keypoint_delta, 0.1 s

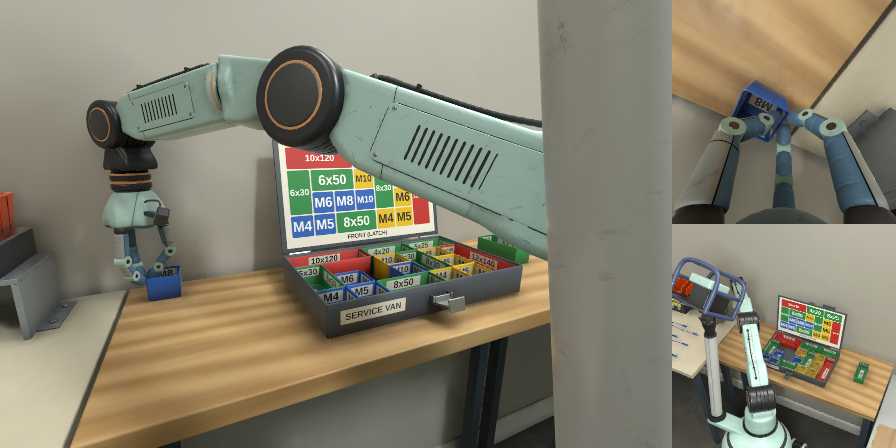R -337 221 545, 1 100 -1, -92 0 -40, 8, tips 0 -12 146, 10 6 147, -10 6 147. Base. Camera 268, 0 23 97, 100 0 0

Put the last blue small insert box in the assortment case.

R500505500493499497507499503t500502500i496497500m504498500 B500500500
